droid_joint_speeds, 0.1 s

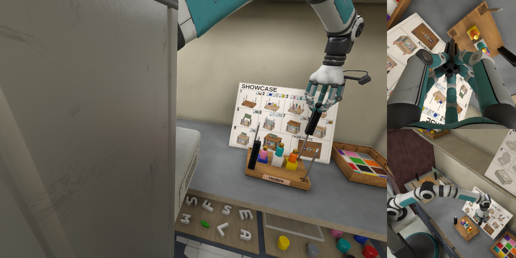R joints 41 51 59 -2 69 -124, 588 -465 276, 1 -5 -100, 10 99 -4, 20, tips 0 -21 148, 18 -6 146, 10 13 147, -10 13 146, -17 -5 146. Torso joints 824. Base. Camera -141 -163 486, 87 20 -46, 25 -97 6

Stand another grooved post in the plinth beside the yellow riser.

[0.00, 0.01, 0.05, 0.00, -0.06, 0.00, 0.97, 0.000, 0.000, 0.000, 0.000, 0.000, 0.000, 0.000, 0.000, 0.000, 0.000, 0.000, 0.000, 0.000, 0.000, 0.000, 0.000, 0.000, 0.000, 0.00]
